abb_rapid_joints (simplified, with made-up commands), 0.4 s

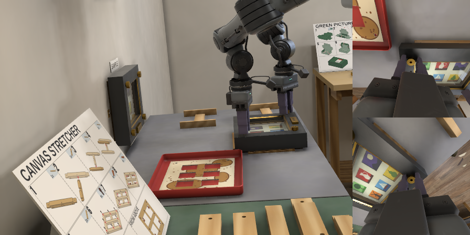R joints 78 54 -126 129 -56 -32 -164, 254 -248 951, 0 0 -100, -63 -78 0, 21. L joints 69 5 -99 81 -76 -19 155, 405 -26 951, 0 0 -100, -18 -98 0, 29. Torso joints 596. Base. Camera 431 1523 1349, 11 -97 -22, -99 -9 -10
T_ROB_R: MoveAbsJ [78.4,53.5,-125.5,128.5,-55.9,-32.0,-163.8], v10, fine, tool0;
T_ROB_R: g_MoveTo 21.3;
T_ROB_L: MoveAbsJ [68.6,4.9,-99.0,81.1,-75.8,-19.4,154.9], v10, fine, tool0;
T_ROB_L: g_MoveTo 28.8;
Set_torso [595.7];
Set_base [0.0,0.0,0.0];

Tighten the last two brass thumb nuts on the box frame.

T_ROB_R: MoveAbsJ [77.8,53.7,-124.7,128.5,-56.4,-32.2,-157.7], v10, fine, tool0;
T_ROB_R: g_MoveTo 0.4;
T_ROB_L: MoveAbsJ [69.1,4.9,-99.9,81.3,-75.2,-18.7,149.2], v10, fine, tool0;
T_ROB_L: g_MoveTo 0.0;
